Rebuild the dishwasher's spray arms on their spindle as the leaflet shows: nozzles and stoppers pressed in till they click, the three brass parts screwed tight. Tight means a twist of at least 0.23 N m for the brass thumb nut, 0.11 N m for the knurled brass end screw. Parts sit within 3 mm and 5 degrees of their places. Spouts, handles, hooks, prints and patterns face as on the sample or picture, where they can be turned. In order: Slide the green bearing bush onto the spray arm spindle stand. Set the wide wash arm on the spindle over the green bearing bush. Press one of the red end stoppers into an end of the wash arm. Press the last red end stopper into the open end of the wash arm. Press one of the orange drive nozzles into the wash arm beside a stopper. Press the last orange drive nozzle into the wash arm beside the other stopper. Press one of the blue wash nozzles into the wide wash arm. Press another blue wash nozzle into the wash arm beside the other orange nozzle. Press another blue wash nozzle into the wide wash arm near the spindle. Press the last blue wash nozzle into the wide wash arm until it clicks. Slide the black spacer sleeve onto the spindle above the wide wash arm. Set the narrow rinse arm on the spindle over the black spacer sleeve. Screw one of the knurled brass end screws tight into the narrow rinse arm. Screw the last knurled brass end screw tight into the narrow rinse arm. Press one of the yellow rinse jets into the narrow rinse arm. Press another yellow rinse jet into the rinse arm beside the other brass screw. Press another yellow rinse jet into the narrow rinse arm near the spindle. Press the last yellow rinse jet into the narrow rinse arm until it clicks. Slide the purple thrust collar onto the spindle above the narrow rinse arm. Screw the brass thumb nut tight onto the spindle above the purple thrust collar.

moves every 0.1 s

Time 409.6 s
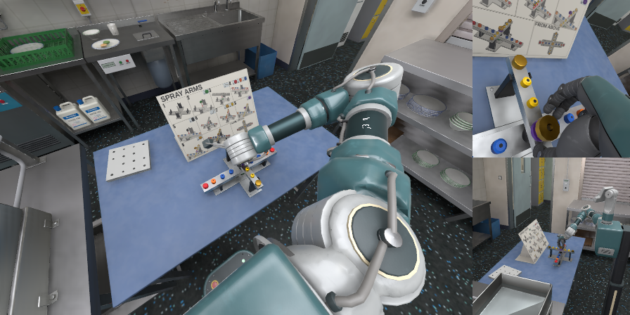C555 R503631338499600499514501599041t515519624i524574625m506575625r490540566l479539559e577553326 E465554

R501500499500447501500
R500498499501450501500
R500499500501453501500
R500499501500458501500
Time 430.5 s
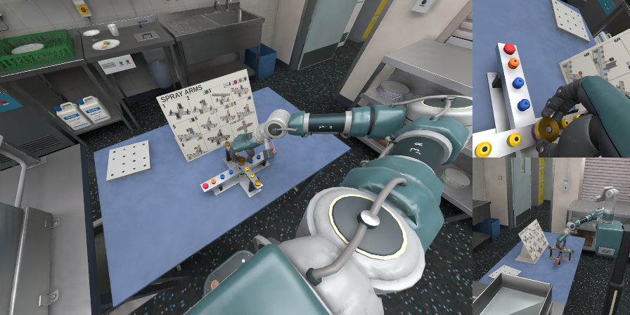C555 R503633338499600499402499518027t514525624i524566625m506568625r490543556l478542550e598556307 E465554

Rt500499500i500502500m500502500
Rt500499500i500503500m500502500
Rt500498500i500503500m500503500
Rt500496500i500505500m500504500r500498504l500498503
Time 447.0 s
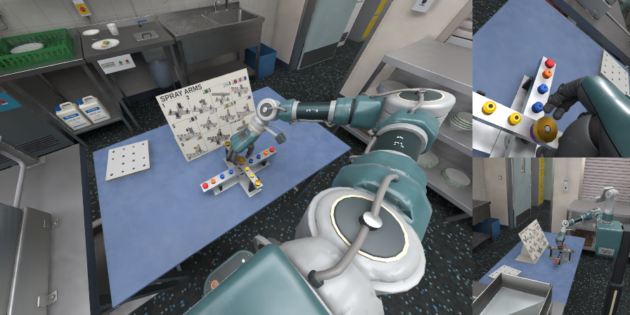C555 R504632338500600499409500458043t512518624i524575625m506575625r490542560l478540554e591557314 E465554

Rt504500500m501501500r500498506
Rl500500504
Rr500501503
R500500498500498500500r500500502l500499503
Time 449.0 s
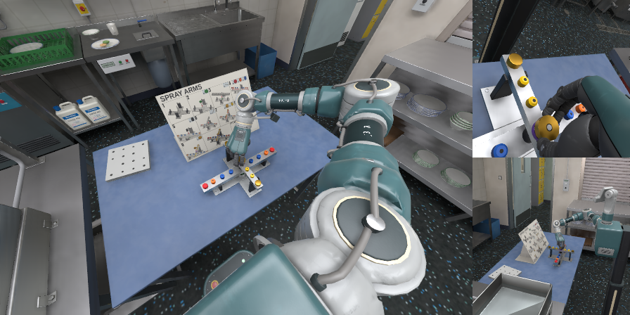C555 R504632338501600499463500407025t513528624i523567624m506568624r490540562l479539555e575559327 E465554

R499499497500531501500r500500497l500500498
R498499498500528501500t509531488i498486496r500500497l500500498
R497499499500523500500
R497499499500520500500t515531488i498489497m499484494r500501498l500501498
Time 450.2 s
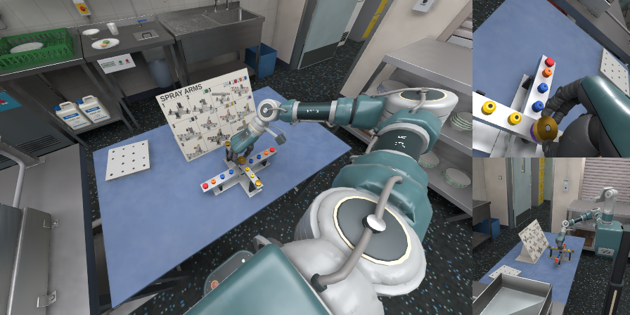C555 R504632338500600500408500461022t506529623i524565625m506566624r490543556l478542551e592557313 E465554

R500499495499508500500t520522493i497491497
R501499495499504500500
Rt520521493m500493497
Ri497490497
R500499495t514516496i498492498m500494498
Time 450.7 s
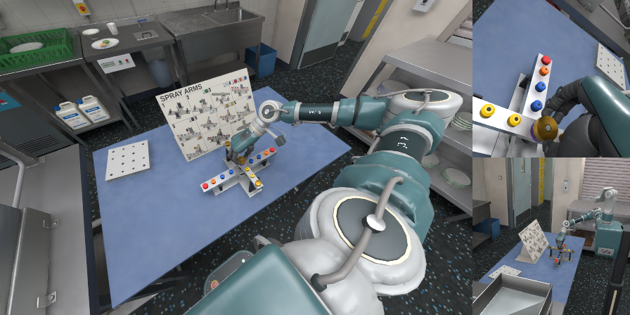C555 R504632338500600499406500465023t506529623i524566625m506567624r490543556l478542551e593557312 E465554

R500499496t505505499i499497499m500498499
R499498497t500499500i500501500m500500501
R499498498t501499500i500502500m500501500
Rt502498500i500502500m500502500
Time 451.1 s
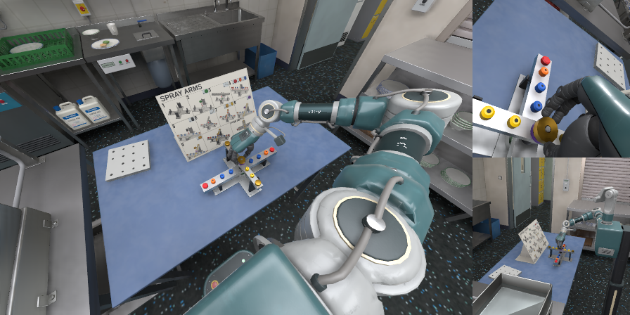C555 R504632338500600499406500466026t504526623i524567625m505568625r490543556l478542551e593557313 E465554

Rt502498500i500503500m500502499
Rt504493500i500505500m500505500r500499501l500499501
Rt508491501i500507500m500507500r500497503
Rt508493501m501505500r500498506l500499504
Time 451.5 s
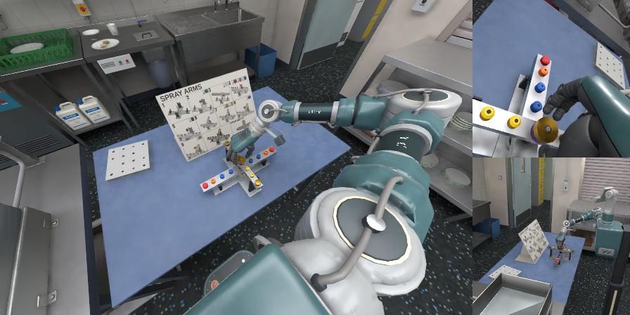C555 R504632338500600499406500466041t510519623i524574625m506574625r490540558l478541552e593557313 E465554

Rt506497501i499503500m501502500r500499504l500499503
Rt503500501r500500503l501499506
Rr500500502
Rr500500502l501499504
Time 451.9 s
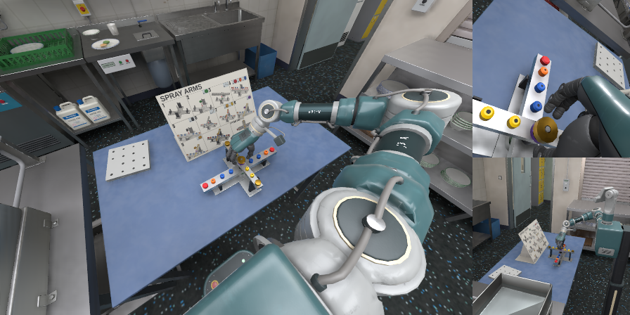C555 R504632338500600499406500466043t515517624i524576625m506575625r490540563l479539558e593557313 E465554

Rr500500502l500500502
R500496499r500500502
R500491498r500500502l500500501
R500486498r500500502
R500482497t500497500i500503501m500504501
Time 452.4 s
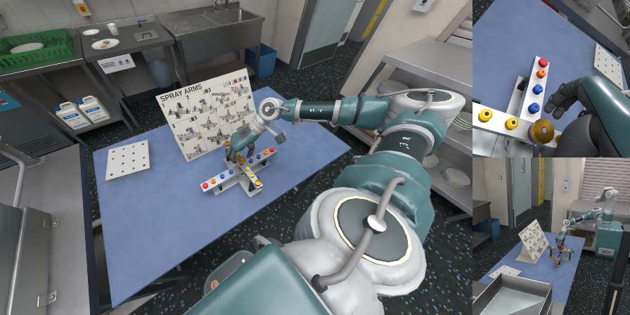C555 R504629338500600499406500466043t515518624i523576625m506575625r490540565l479539560e593556312 E465554

R500479493t500492500i500509501m500509501
R500477487t500487500i500513500m500513500
R499472480m500510500
R499467475
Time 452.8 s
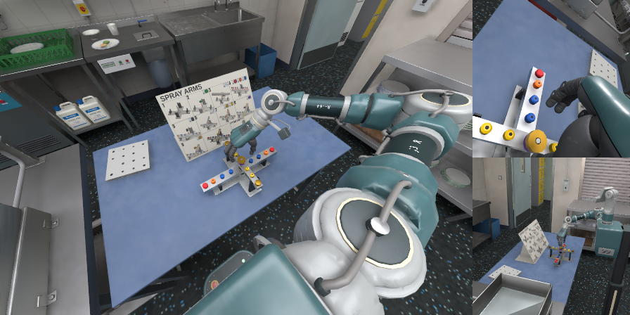C555 R504619334500600499406500466066t514506625i524588625m507587625r490540566l479539560e596555309 E465554

R500465474
R500468477
R500476482
R499484487
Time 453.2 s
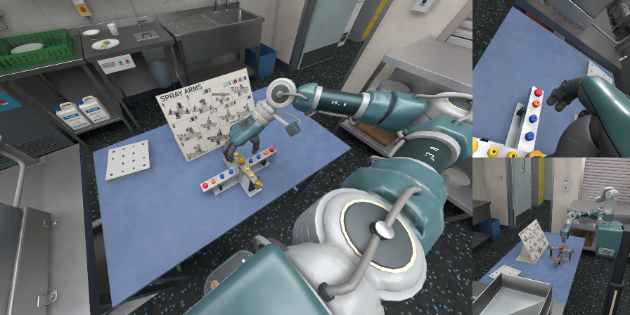C555 R504606325500600500406500467070t514504624i524589625m507589626r490540566l479539560e600554304 E465554

R499492492
hold
hold
hold
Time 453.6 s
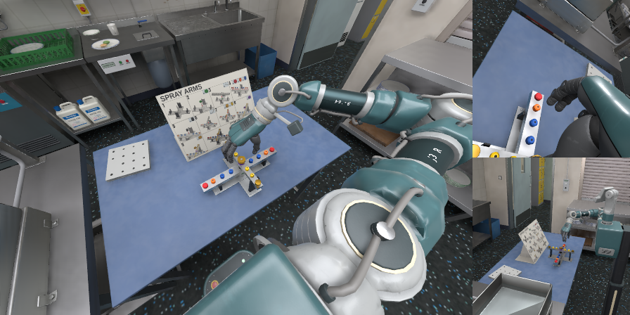C555 R504605323500600499406500467070t514504624i524589625m507589626r490540566l479539560e600554304 E465554

hold
hold
R500499499
hold
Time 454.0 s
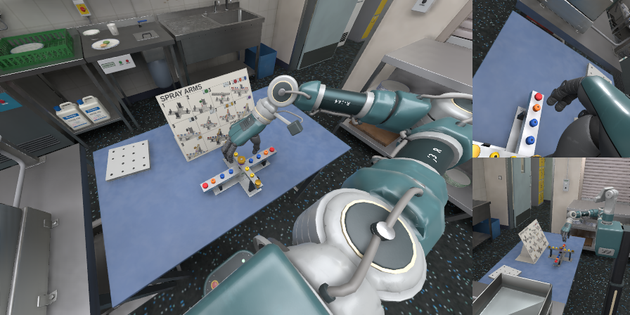C555 R504605323500600499406500466070t514504624i524589625m507589626r490540566l479539560e600554304 E465554

hold
hold
hold
hold
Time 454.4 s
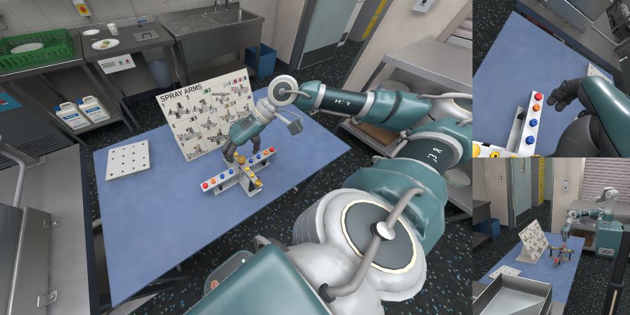C555 R504604324500600499406500466070t514504624i524589625m507589626r490540566l479539560e600554304 E465554

done
